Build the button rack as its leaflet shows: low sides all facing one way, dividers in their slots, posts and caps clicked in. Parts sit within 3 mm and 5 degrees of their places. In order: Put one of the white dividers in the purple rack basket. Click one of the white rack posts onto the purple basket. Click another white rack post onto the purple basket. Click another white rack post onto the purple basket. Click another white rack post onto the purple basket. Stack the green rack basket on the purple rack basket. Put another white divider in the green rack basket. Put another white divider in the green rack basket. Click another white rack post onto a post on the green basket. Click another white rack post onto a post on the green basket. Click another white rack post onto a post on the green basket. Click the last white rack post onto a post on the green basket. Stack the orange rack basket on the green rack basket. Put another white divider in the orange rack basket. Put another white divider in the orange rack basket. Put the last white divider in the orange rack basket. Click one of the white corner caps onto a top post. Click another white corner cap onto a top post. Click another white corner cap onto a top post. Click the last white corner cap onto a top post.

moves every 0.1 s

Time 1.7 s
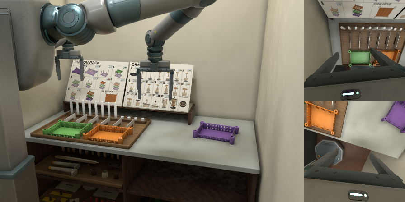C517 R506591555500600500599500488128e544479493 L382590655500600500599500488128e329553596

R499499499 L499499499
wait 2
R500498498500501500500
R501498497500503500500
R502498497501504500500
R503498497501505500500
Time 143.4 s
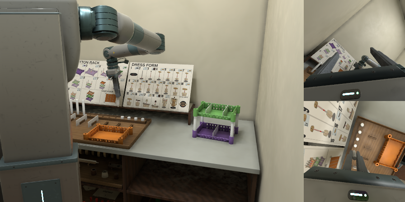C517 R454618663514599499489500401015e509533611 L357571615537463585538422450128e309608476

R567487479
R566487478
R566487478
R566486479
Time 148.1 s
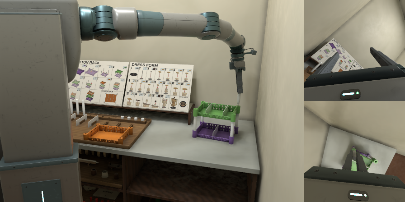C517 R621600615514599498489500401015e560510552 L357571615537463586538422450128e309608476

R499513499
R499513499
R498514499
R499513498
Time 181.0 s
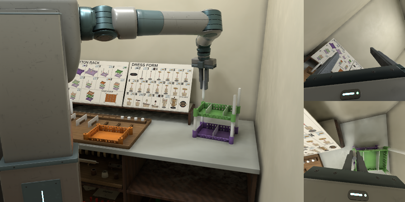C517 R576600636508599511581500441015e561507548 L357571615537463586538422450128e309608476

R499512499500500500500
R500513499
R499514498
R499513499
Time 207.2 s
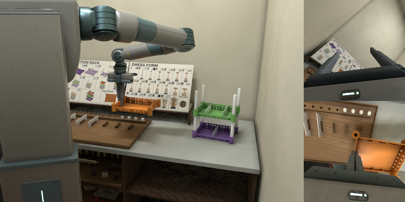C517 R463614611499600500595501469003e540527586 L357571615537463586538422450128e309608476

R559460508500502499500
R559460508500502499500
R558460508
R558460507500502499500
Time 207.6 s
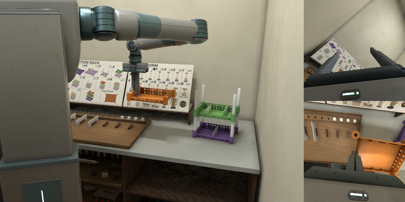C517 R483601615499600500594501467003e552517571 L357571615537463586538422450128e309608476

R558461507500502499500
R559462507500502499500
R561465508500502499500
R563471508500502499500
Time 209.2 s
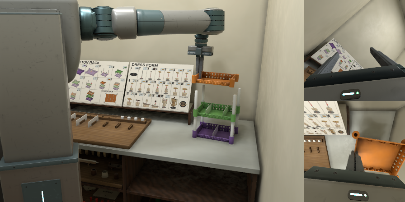C517 R568583628498600499591501459003e562506543 L357571615537463586538422450128e309608476

R527508503
R518506502
R509503501
hold
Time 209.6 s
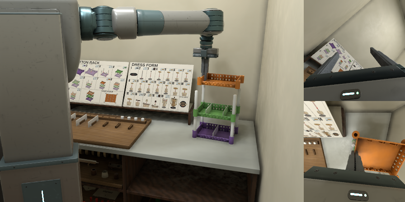C517 R575585629499600499591500458003e562506546 L357571615537463586538422450128e309608476

hold
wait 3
R498498498
hold
R498497498
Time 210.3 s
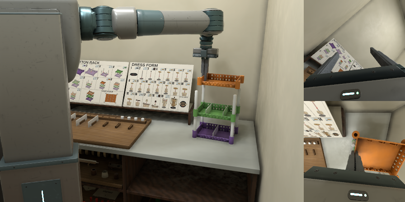C517 R574585629500600499591500458003e562506546 L357571615537463586538422450128e309608476

hold
hold
hold
R494501489
R489504478
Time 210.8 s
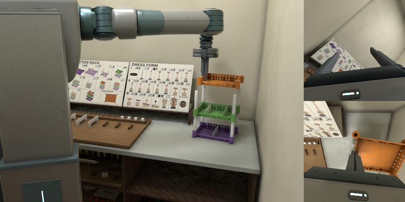C517 R574585628500600499591500458003e562506545 L357571615537463586538422450128e309608476

R485506469
R484506469
R488507477
R493509488
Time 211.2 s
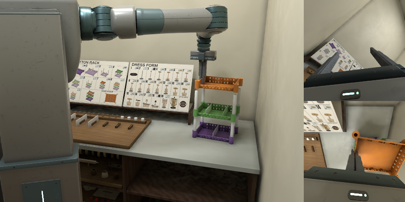C517 R570588619500600500591500458003e564504536 L357571615537463585538422450128e309608476

R497509496
R499508499
R500508499500500499500
R500508498
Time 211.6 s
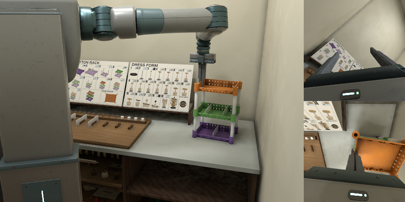C517 R569592618500600499591500458003e564504536 L357571615537463586538422450128e309608477

R499509498
R499509498
R499506499
R499503499
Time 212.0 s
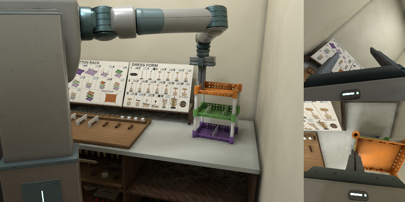C517 R569595618500600499591500458003e564504537 L357571615537463586538422450128e309608477

hold
hold
hold
R499501499500500500520
hold
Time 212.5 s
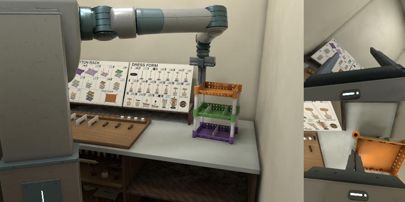C517 R569595618500600499591500458017e563504537 L357571615537463586538422450128e309608477

hold
hold
hold
hold
R500490499
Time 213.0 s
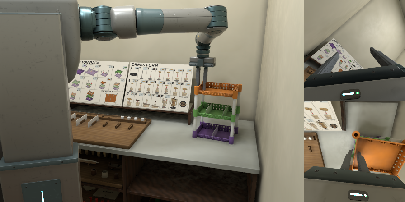C517 R569596618500600499591500458023e563504537 L357571615537463586538422450128e309608477

R499481499500501500500e501502496
R496469500500502500500
R489463501500506500500
R472470504500515500500
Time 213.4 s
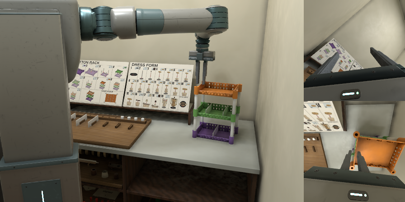C517 R567586619500600499589500455023e564504535 L357571615537463586538422450128e309609477

R454484508500525500497
R440500511500532500500
R434512513500535500500
R434520512500536500500
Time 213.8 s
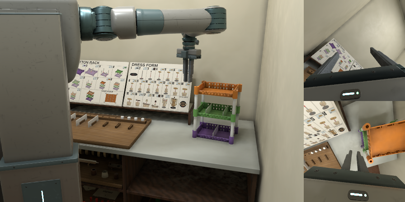C517 R551586622501600500571499430020e563504539 L357571615537463586538422450128e309609477

R435524512500536501500
R435525511500535501500
R435525512500535501500
R435525511500535501500
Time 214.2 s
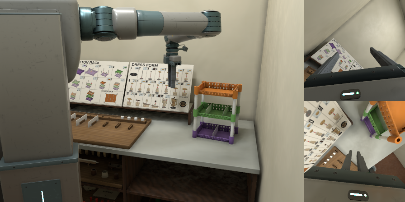C517 R527595627500600499533499406020e561508550 L357571615537463586538422450128e309609477

R436525512501535500500
R436526512501535500500e485514542
R436525512501535500500
R436525513501535501500
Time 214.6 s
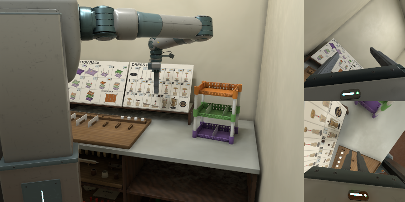C517 R506604631500600500493500400020e555513564 L357571615537463586538422450128e309608476

R435525512500535501500
R436526511500535501500
R436525512500535500500
R436525512501536500500
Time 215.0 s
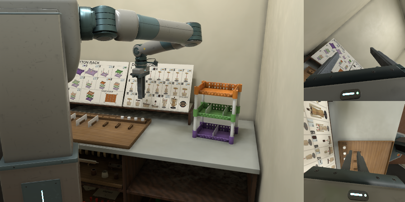C517 R485613635500600499454499411020e546520579 L357571615537463586538422450128e309608476

R436525512501535500500
R435526512501535500500
R435526512500535500500e456527541
R436526512501535500500e453527539
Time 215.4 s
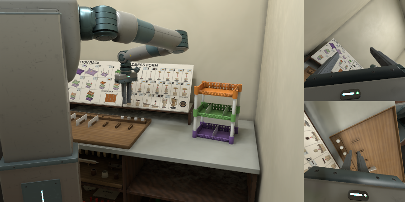C517 R463622639500600499423500436020e533530593 L357571615537463586538422450128e309608476

R436525511501535500500e452527535
R436525512501535500500e450530531
R436525512501535500500e447530529
R436525512501535500500e444530526
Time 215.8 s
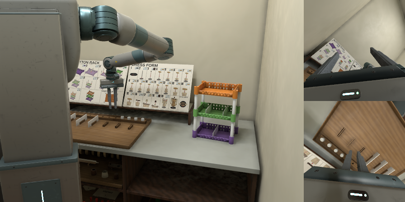C517 R442631643500600500404500472020e516539604 L357571615537463586538422450128e309608476

R437526511501535500500e443529523
R440524511501533500500
R445522510501530501500
R454518509501525501500
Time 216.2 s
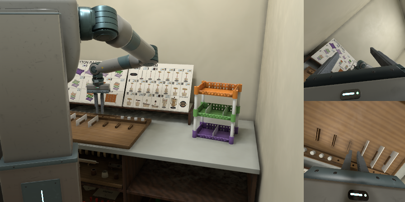C517 R422640647500600500400500509020e498548611 L357571615536463586538422450128e309608476

R463515507501521501500
R473511504500515500500
R482507502500510500500
R490503502
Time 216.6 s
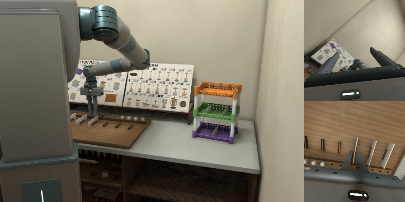C517 R413644649500600499404500526020e487553612 L357571615537463586538422450128e309608476

hold
hold
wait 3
R501499499
hold
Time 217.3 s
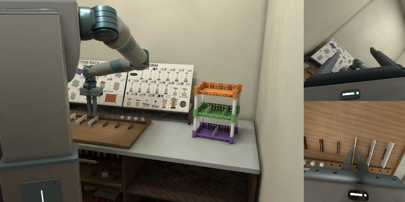C517 R413644649500600500404500527020e486554613 L357571615537463586538422450128e309608476

hold
R501499500
hold
hold
R500499499
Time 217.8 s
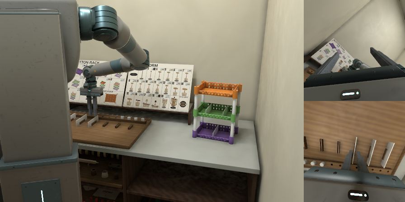C517 R413644649500600500404500527020e486554613 L357571615537463586538422450128e309608476

R500500499
R500505499
R500512499
R499519499
R499523499
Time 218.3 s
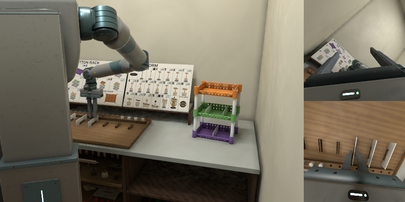C517 R413647649500600500404500527020e485555612 L357571615537463586538422450128e309608476

R500520499
R500514499
R500506499501500500500
hold
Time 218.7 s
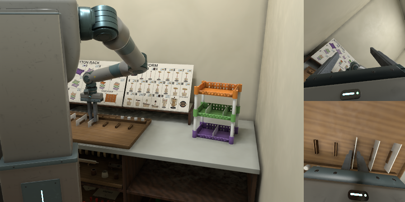C517 R413653649500600500404500527020e484558611 L357571615537463586538422450128e309608476

hold
R501500499500500500481
hold
hold
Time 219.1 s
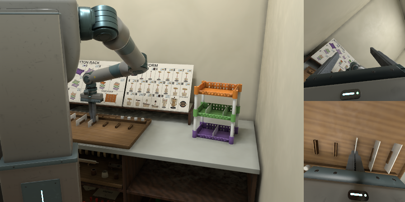C517 R413653649500600500404500527002e484558611 L357571615537463586538422450128e309608476

R500499499
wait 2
R500491499
R500482499
R501468499
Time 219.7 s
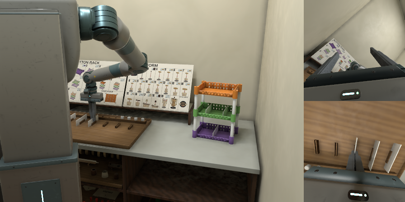C517 R413652649500600500404500527002e485557611 L357571615537463586538422450128e309608476

R505459498
R520456494500501500500
R537459489
R553464486e553475489
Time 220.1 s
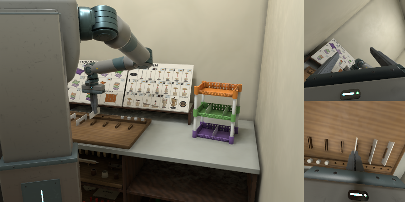C517 R418638648500600501404500528002e493551612 L357571615537463585538422450128e309608476

R560469484499502500500e557475483
R563472483e557475479
R564473483
R564473483500501500500
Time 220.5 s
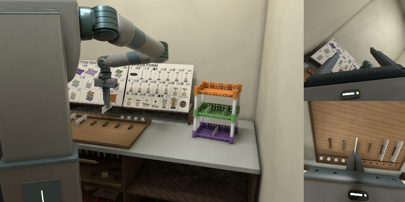C517 R439628643500600501404499529002e513542605 L357571615537463585538422450128e309608476

R563473482500502500500
R563473482
R563473482499502499500
R563473483
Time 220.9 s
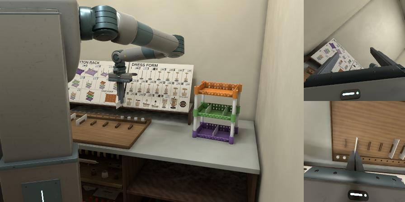C517 R457621638499600501405499531002e531534594 L357571615537463585538422450128e309608476

R563472483
R563473483499501500500
R563473482500502500500
R563473483
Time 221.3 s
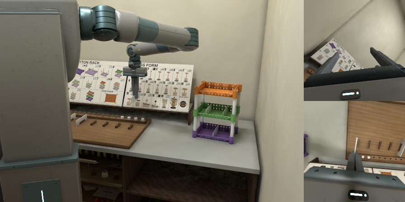C517 R481611633500600500405499533002e545525579 L357571615537463585538422450128e309608476

R562472482
R562472483500501499500
R562472483500502499500
R563473483
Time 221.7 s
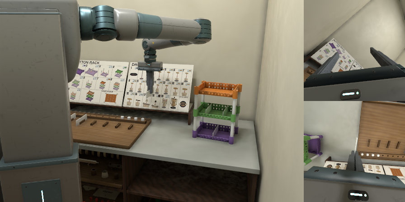C517 R502602628500600501406500534002e555515563 L357571615537463586538422450128e309608476

R563473483499502500500
R563473483
R562472482500502500500
R562472482e510480460
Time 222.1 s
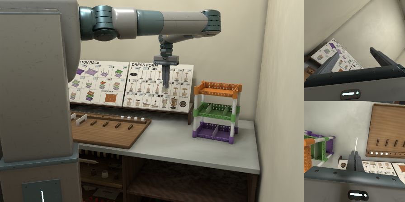C517 R524593623499600500407499536002e561506548 L357571615537463586538422450128e309608476

R562472482e508484461
R563473483500501499500
R563474483500502499500
R564475483
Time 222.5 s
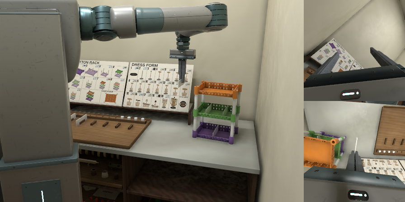C517 R545585617500600500407499537002e564501536 L357571615537463586538422450128e309608477

R564478482500502500500
R565483481
R566487481500502500500e501496484
R568491481e501500489
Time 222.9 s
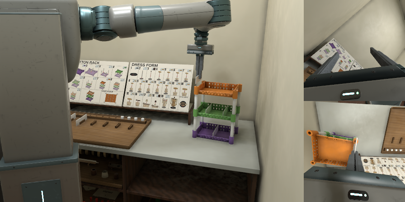C517 R567579612499600500408499539002e564498528 L357571615537463586538422450128e309608477

R567492482500502499500
R563496482
R557499484
R547504486500501498500
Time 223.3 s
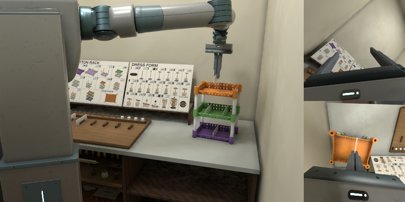C517 R589577607499600500409499541002e564498526 L357571615537463586538422450128e309608477

R538507489
R526509492
R517507495
R508504497
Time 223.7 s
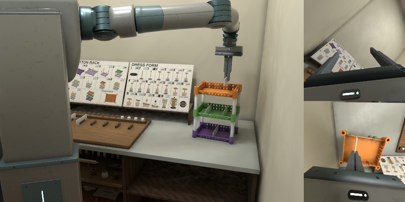C517 R600580604500600500409500541002e564498528 L357571615537463586538422450128e309608477

hold
hold
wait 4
R498498499
hold
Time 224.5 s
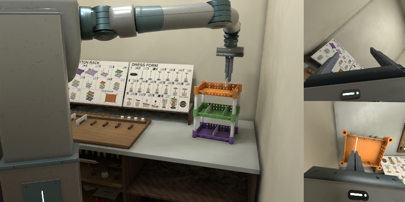C517 R600581604500600500409500541002e564498528 L357571615537463586538422450128e309608476

hold
hold
R498503497
R498507496500501500500
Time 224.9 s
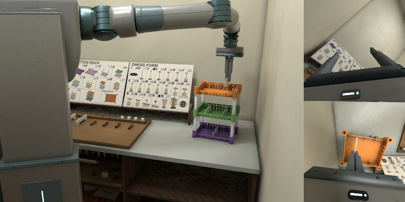C517 R600581604500600500409500541002e564498528 L357571615537463586538422450128e309608476

R498510496
R498509498
R499508499
R499507500
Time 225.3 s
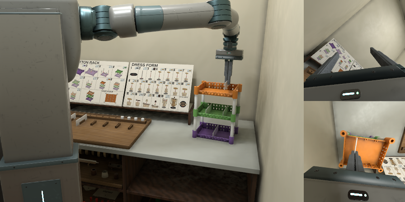C517 R600585603500600500409500542002e564498528 L357571615537463586538422450128e309608476

hold
hold
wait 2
R500502499
R500506500
